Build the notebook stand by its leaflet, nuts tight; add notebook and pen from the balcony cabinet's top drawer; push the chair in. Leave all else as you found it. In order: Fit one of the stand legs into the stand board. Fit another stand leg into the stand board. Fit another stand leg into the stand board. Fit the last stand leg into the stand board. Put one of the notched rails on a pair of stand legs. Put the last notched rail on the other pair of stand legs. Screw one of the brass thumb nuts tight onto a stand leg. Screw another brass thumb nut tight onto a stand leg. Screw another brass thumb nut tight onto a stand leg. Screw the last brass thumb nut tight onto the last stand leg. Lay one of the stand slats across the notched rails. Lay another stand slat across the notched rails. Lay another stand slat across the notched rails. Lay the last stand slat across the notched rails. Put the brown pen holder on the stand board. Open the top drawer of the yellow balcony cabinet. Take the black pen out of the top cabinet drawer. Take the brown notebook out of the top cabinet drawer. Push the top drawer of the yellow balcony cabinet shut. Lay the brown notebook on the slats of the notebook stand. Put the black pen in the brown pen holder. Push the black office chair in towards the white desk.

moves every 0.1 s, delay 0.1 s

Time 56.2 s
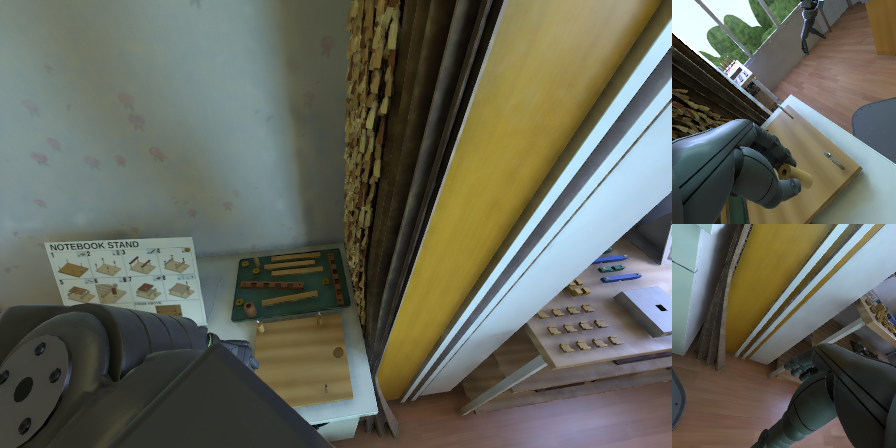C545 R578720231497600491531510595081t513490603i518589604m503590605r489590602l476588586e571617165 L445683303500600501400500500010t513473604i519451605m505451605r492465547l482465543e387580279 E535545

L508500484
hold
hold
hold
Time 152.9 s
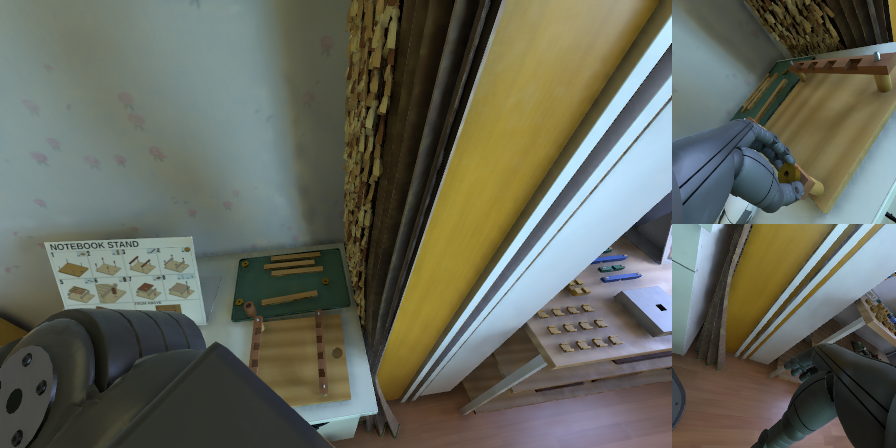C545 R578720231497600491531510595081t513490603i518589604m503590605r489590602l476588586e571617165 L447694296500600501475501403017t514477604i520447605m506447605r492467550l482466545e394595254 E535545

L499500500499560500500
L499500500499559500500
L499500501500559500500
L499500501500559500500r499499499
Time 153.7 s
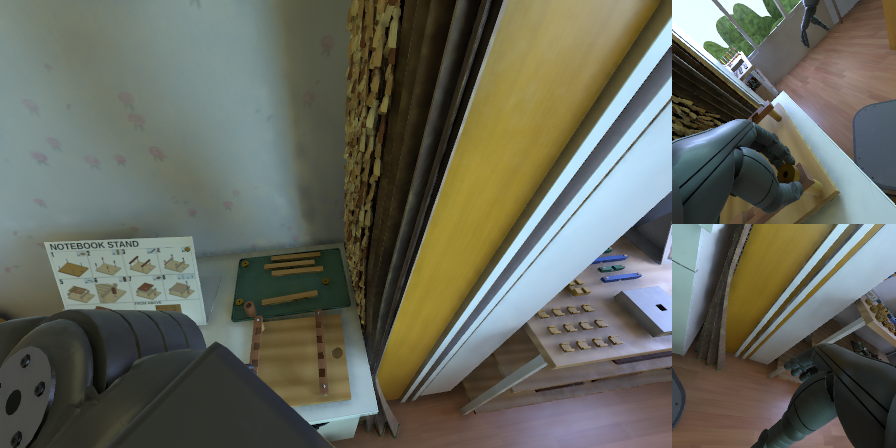C545 R578720231497600491531510595081t513490603i518589604m503590605r489590602l476588586e571617165 L447694296501600501400501495017t513477604i520448605m506446605r491465547l482465543e390588275 E535545

L500500502500552501500
L500500501500551501500e513508535
L500500502500552500500
L500500502500553500500
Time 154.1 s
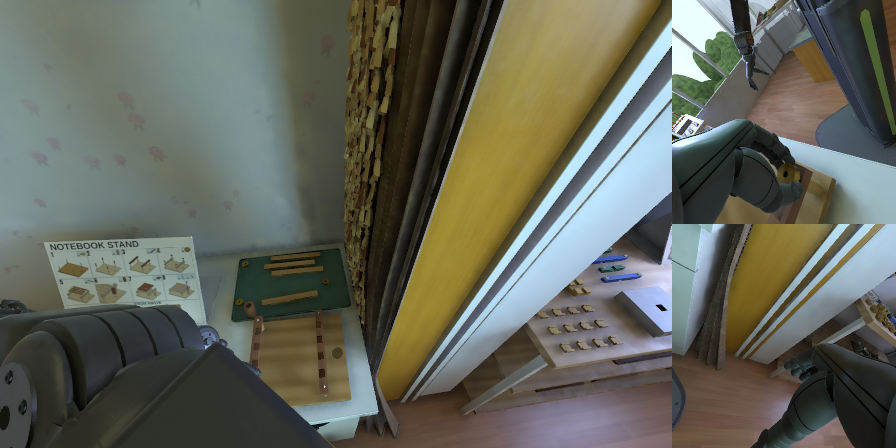C545 R578720231497600491531510595081t513490603i518589604m503590605r489590602l476588586e571617165 L447694296500600501413500549017t513477604i520448605m506447605r491465547l482465543e393590286 E535545

L500500501500555501500
L501500501500557501500
L501500501500559501500
L501500501500561501500
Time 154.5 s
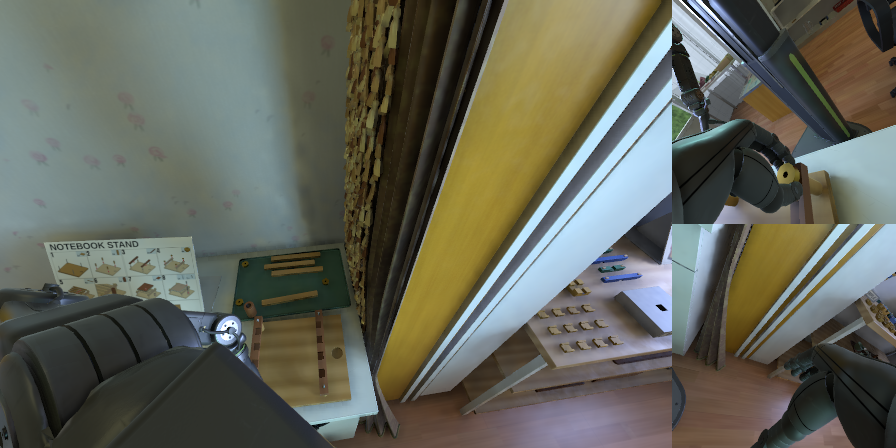C545 R578720231497600491531510595081t513490603i518589604m503590605r489590602l476588586e571617164 L446694296501600501455500589017t513477604i520448605m506447605r491465547l482465543e398594294 E535545

L501500501500561501500e524516524
L502500501500554501500e523511526
L502499501500544500500e520505525
L501499501500529500500
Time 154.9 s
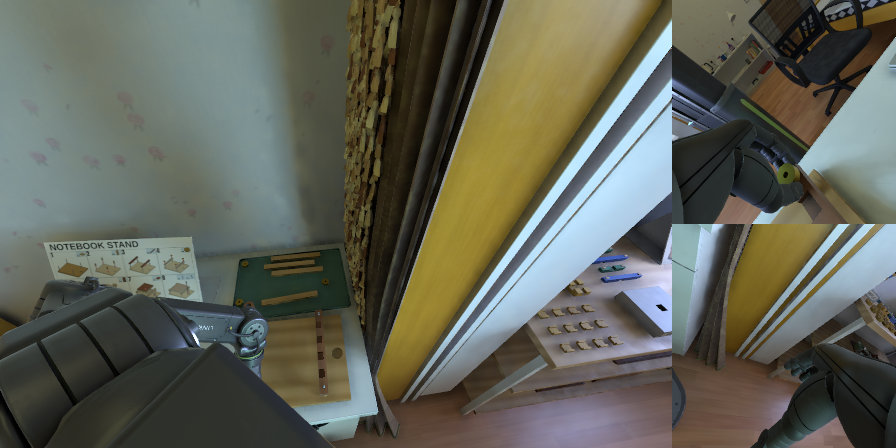C545 R578720231497600491531510595081t513490603i518589604m503590605r489590602l476588586e571617164 L446694296500600500517500599017t513477604i520448605m506447605r491465547l482465543e404598301 E535545

hold
L501500500
hold
hold
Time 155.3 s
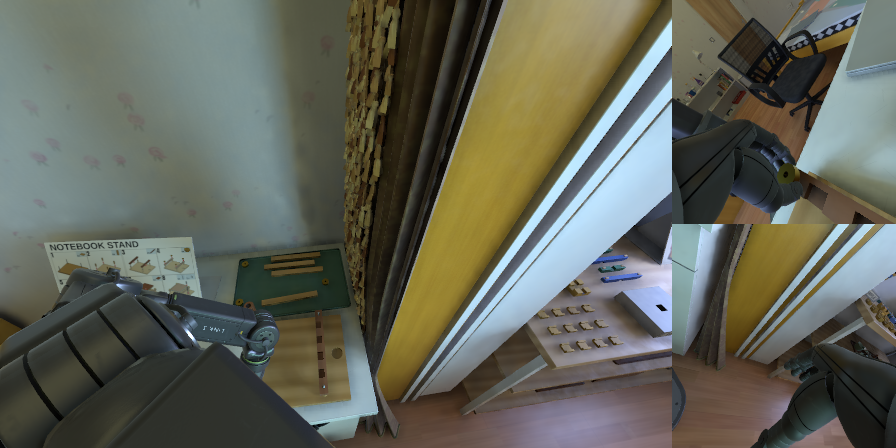C545 R578720231497600491531510595081t513490603i518589604m503590605r489590602l476588586e571618165 L446694296500600500540500591017t513477604i520448605m506446605r491465547l482465543e407599305 E535545

hold
L501500500500498500500t500493498i500503499m500503498e500498503
L501500500500494500500t500501500i500501500m500501500e500496506
L501500500500485500500i500499500m500499500
L501500499500474500500t500502500i500499500m500499500
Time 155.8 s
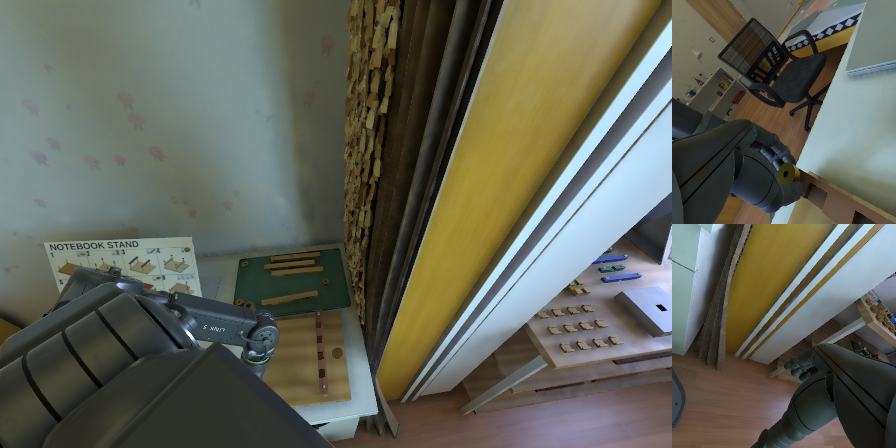C545 R578720231497600491531510595081t513490603i518589604m503590605r489590602l476588586e571618165 L446694296500600500539500592018t514477604i520447605m506446605r491465547l482465543e408599306 E535545

L501500499500456500500t500502500i500498500m500498500
L500500499500441500500t500503500i500497500m500497500
L500499500500432500500t500504500i499494500m500494500r500501503l500500502
L499499501500430500500i500494500l500501503
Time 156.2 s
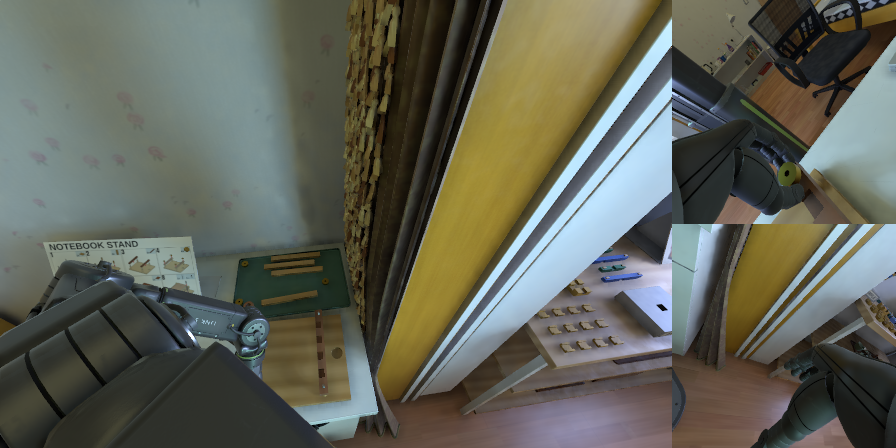C545 R578720231497600491531510595081t513490603i518589604m503590605r489590602l476588586e571617164 L447694295500600500502500600023t513480604i520444605m506443605r491465547l482465543e404595305 E535545

L499499502500431499500r500501506l501502503
L499500501500434500500l501501504
L499500501500437500500
L499500501500441500500r500500502l500500503
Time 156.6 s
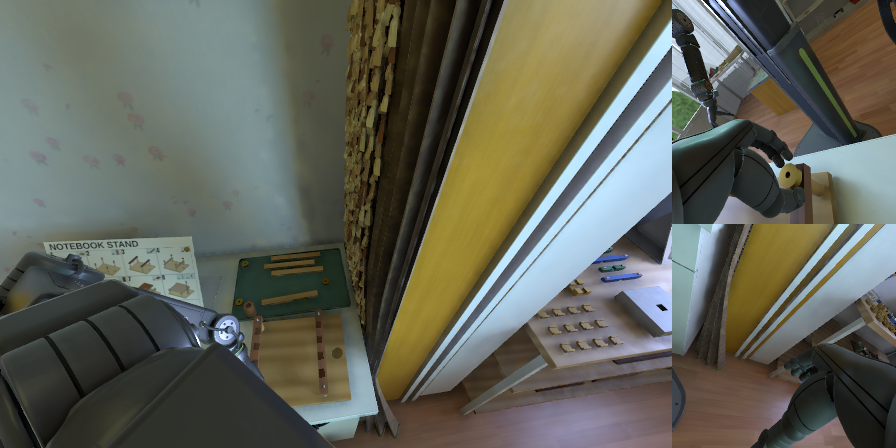C545 R578720231497600491531510595081t513490603i518589604m503590605r489590602l476588586e571617164 L447693296501600499434501575032t513483604i520439605m506438605r491466552l482467547e398587303 E535545

L498500500501444500500r500500502
L498501500501447501500t499500500
L498500499501448501500
L498500499500447501500
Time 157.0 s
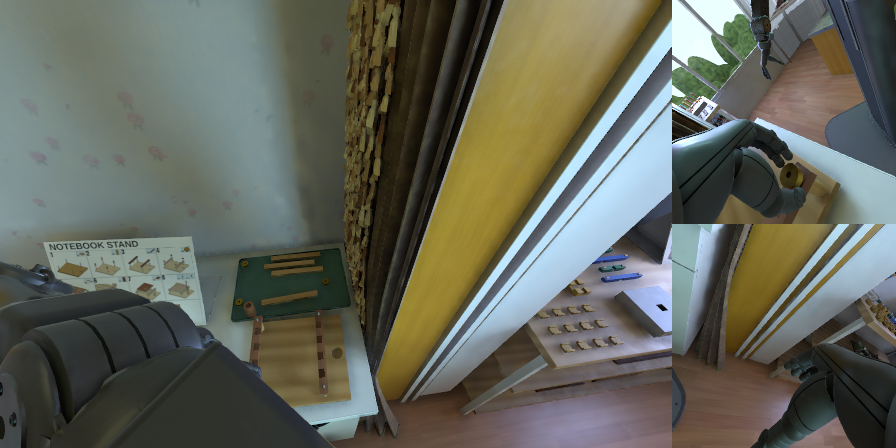C545 R578720231497600491531510595081t513490603i518589604m503590605r489590602l476588586e571617164 L447693296501600500403501522032t513483604i520439605m506438605r491466555l482467550e393584294 E535545

L497500499500443500500
L497500499500438500500
L497500499501432501500
L498499499501427501500e527527387
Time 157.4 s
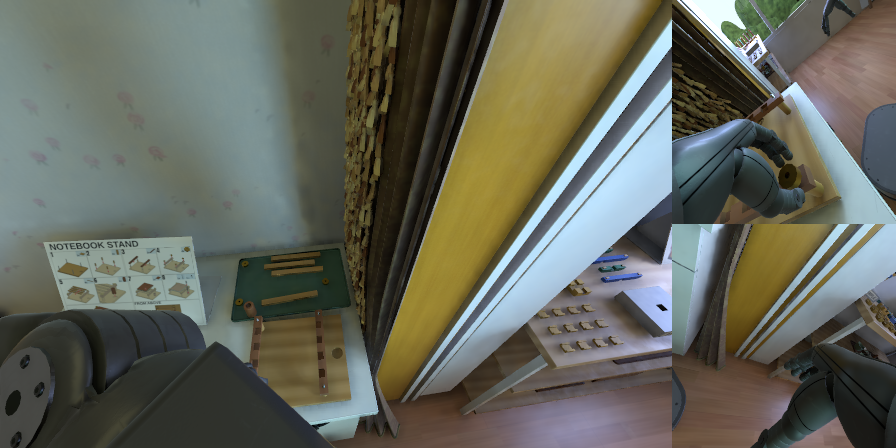C545 R578720231497600491531510595081t513490603i518589604m503590605r489590602l476588586e571617164 L447694296501600499407501464032t512483604i520439605m506438605r491466555l482467550e389587273 E535545

L498499499501423501500
L499499499500421501500
L499500499500421501500e574536410
L500500498500422501500e568535440
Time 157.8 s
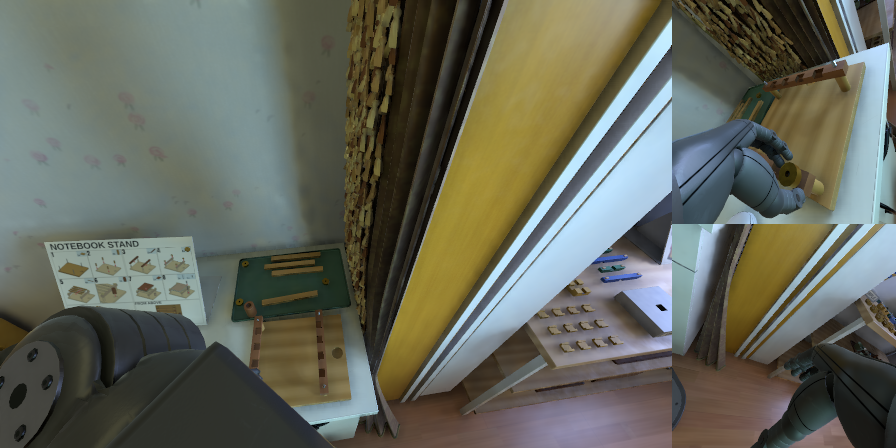C545 R578720231497600491531510595081t513490603i518589604m503590605r489590602l476588586e571617165 L447694297501600500461500408032t512483604i520439605m506438605r491466555l482467550e400596240 E535545

L501500499500424501500e554533471
L501499500501427501500e539533495
L501499501501430501500e534533507
L501499501501435501500
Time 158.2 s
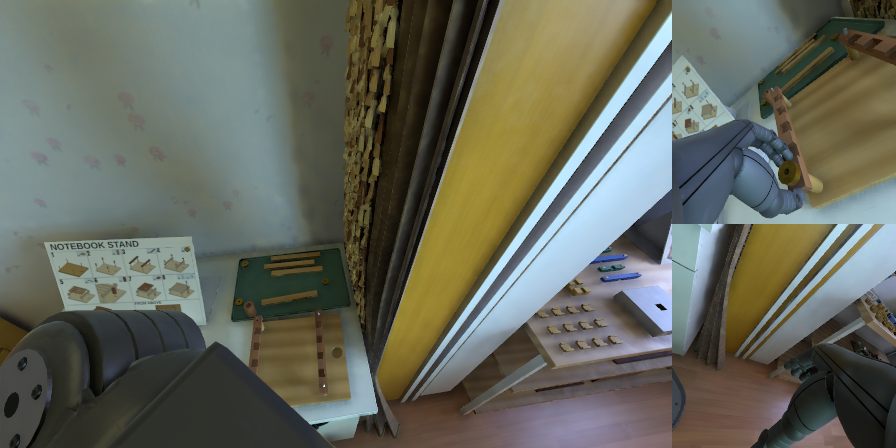C545 R578720231497600491531510595081t513490603i518589604m503590605r489590602l476588586e571617165 L446694296501600499541499409032t512483604i520439605m506438605r491466555l482467550e417607226 E535545

L501499501500445501500e546531502
L502500500500456501500e538525503
L502500500500472501500
L501500500
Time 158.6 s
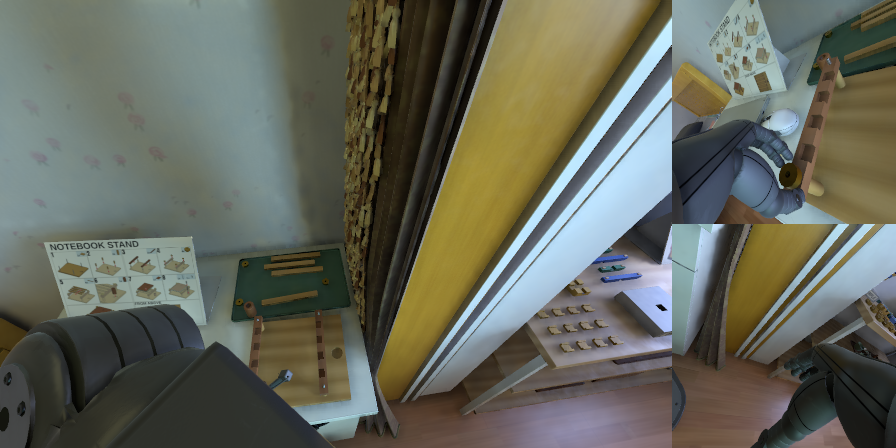C545 R578720231497600491531510595081t513490603i518589604m503590605r489590602l476588586e571617165 L446694296501600500587499450032t512483604i520439605m506438605r491466555l482467550e430616227 E535545

hold
hold
hold
hold
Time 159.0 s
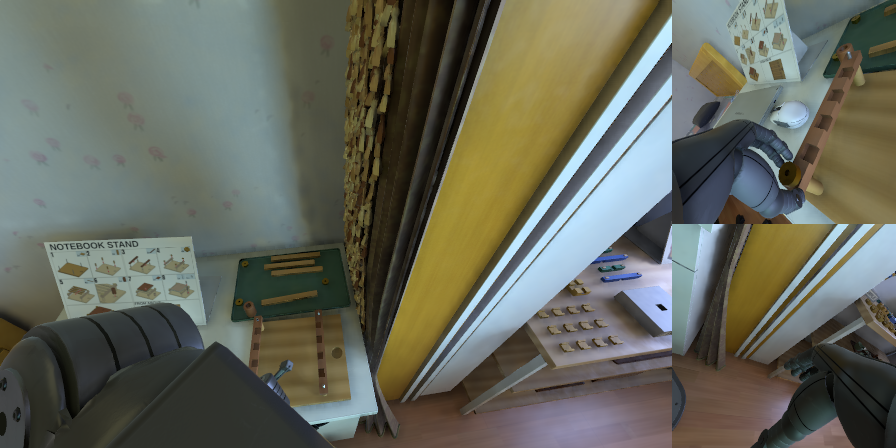C545 R578720231497600491531510595081t513490603i518589604m503590605r489590602l476588586e571617165 L446694296500600501593500462032t512483604i520439605m506438605r491466555l482467550e433618228 E535545

L499500501500501500500t500499500i500502500m500502500
L499501501500502500500t500493500i500508500m500508500
L498501501500503500500t500499500i500501500m500501500
L499501500500504500500t501493499i499503499m499502499r500500499
L499500500500504500500t500502500i500503500m500503500r500500501
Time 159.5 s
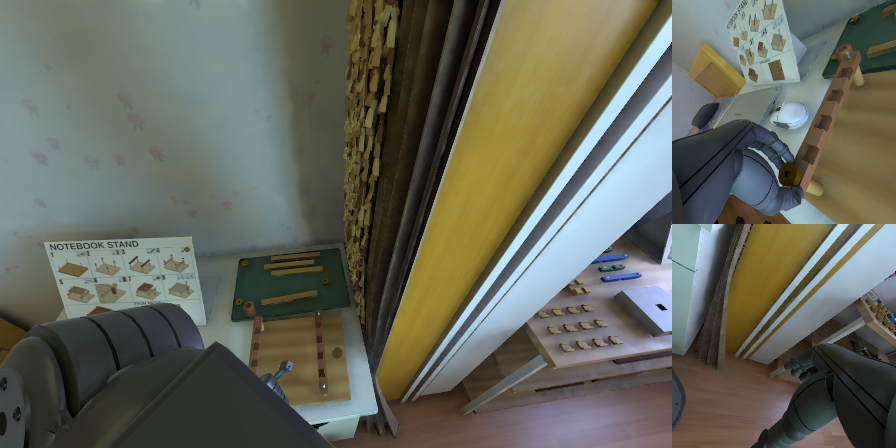C545 R578720231497600491531510595081t513490603i518589604m503590605r489590602l476588586e571617165 L446694296500600501592500461024t512480604i520443605m506443605r491466555l482467550e432618228 E535545

L499500500500506500500t500502501m500504501
L499500500500514500500r500500501
L500500501500525500500t500499500i499500500m499500500e470486505
L500500501500537500500t501490498i499503499m500503498r500500499e454479513
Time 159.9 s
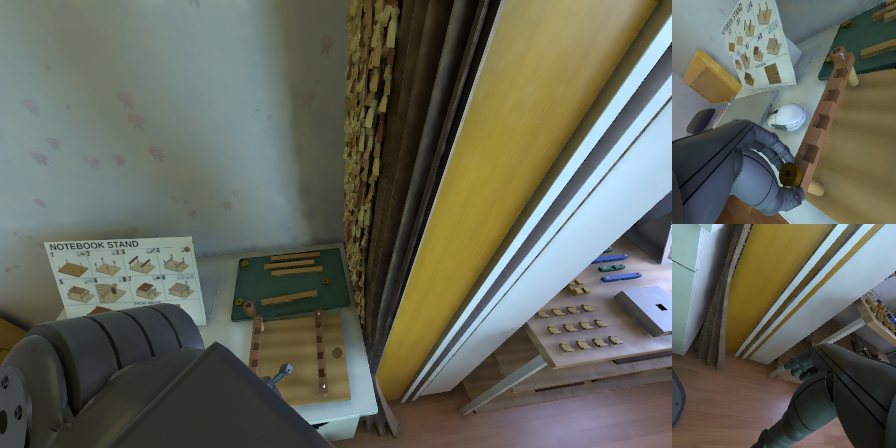C545 R578720231497600491531510595081t513490603i518589604m503590605r489590602l476588586e571617165 L446694296500600501589500455023t512482605i520446605m506445605r491466556l482467550e430617228 E535545

L500500501500545500500t500497500i500502500m500503500e441472524
L499500500499550500500t500500501i500501500m500501500e436468534
L499500500499553499500t500494499i500503500m500501500
L500500499499555499500t501486496i499506498m500504498r500500498l500500498e445464543
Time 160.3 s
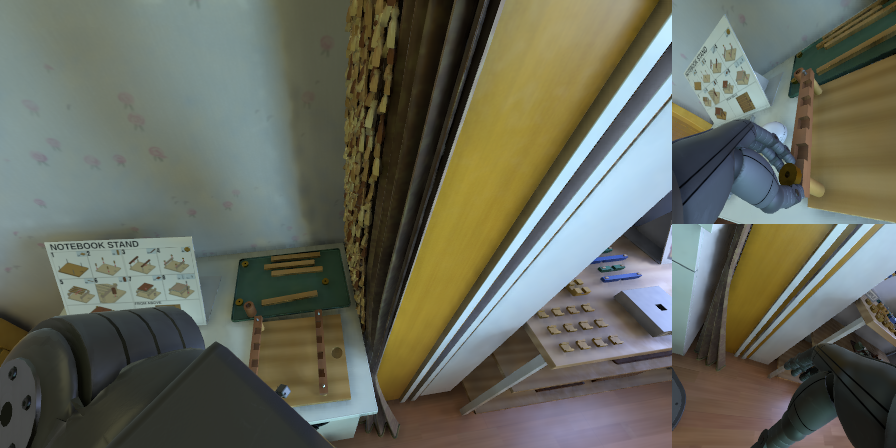C545 R578720231497600491531510595081t513490603i518589604m503590605r489590602l476588586e571617165 L446694297499600501562501422020t513480605i520446605m505447605r491466555l482467550e414610234 E535545

L500500499499557499500t501481494i499508497m500506497l501500498
L500500499500559500500t500483495m500507497r500500497
L499500500500560500500t499483495i499509498m499509497l501499498e464467554
L499500500499560500500i499509498r500500498
